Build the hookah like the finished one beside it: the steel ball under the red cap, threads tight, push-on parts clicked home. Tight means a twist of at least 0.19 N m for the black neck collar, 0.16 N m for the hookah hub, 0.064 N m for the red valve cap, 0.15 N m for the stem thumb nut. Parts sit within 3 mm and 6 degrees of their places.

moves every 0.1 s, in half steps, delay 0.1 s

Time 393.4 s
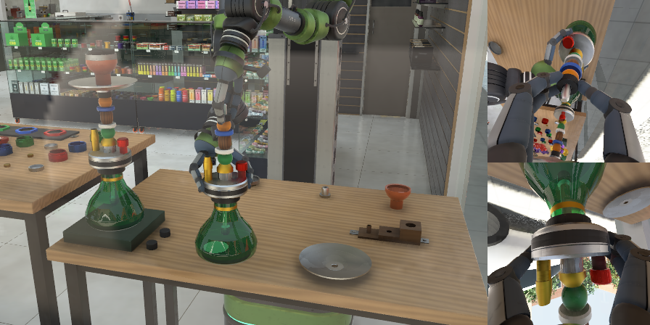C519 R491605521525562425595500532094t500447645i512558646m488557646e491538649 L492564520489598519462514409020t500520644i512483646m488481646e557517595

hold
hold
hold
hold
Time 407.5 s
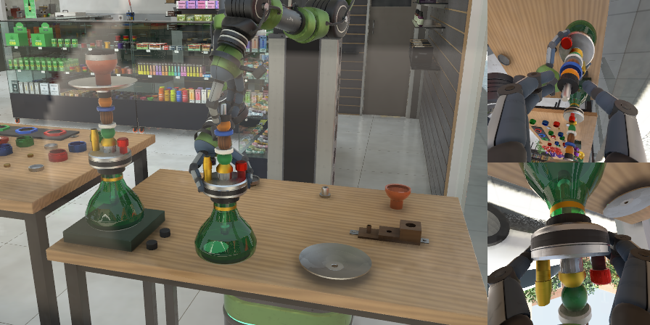C519 R491605521525562425595500532094t500447645i512558646m488557646e491538649 L491564521491597520454514412042t500530645i512471646m488470647e557516594

Rt500518500i500484501m500484501
Rt500501500i500500501m500500501 L502496502500502500500
Rt500499500i500502500m500501500 L504488504
R502494506t500498500i500503500m500503500 L504478502500500500500
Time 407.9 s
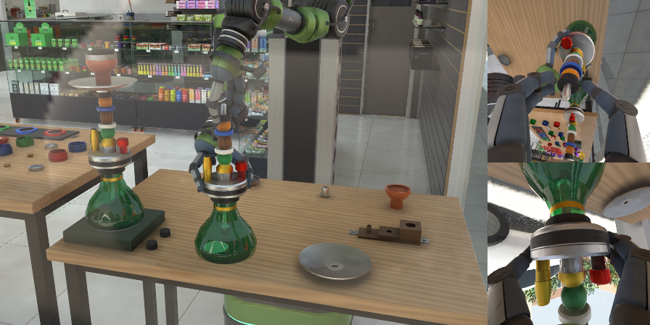C519 R491604521525562425595500532098t500443645i512559646m488559646e491538649 L491563521491597520453514413042t500530645i512471646m488471647e557516594

R498488514t500498501i500504500m500503500 L506460502500496500500
R494480526t500491500i500507500m500508500 L510448498500492500500
R489466544t500483500i500513500m500514500 L524446496502484498500
R483452560500498500500i500508500m500509500 L540458491506472496500
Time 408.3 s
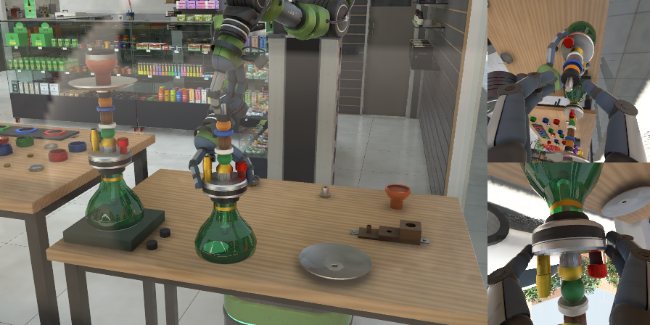C519 R490602524525562425595500532115t500435645i512567646m488567647e491540654 L493556520490597520457514411042t500530645i512471646m488471647e557516594

R481436572504494502500t500492500 L558486489510454494500
R481424578510486504500t500499500 L572516487514440492500
R485412580518478508500t500502500 L582542489518430492500
R491404578524468512500 L586556489520426494500
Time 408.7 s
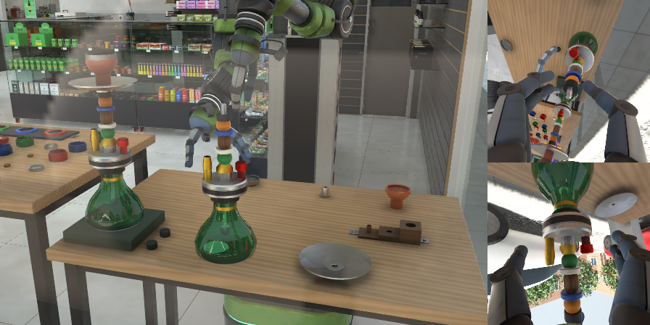C519 R486588539529567432592500539126t500427645i512571646m488571647e490542669 L505558518486596525492524403042t500530645i512471646m488471647e560517593

R497398578530460516500t500501500 L588564491522424496500
R501396578532454520500 L588566489522422498500
R501394580532452524500 L590566491522422500500
R501394580530450526500 L588566491520422502500
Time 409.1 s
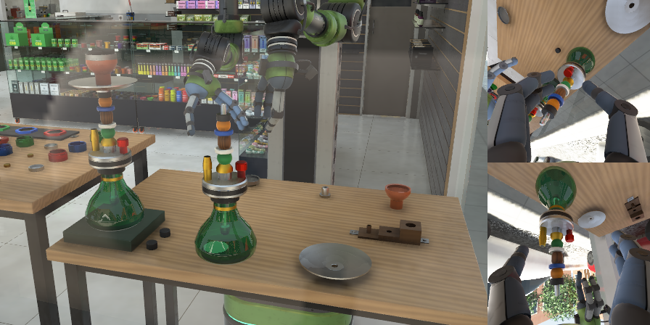C519 R486571552535582454579501561126t500428645i512571646m488571647e490543674 L520570516475592528535536414042t500530645i512471646m488471647e567519592

R501394580530452528500 L588564493520420506500
R503394580528452530500 L588564493520420508500
R503394580526452530500 L588564493518420510500
R503396580524452532500 L588564493516422512500
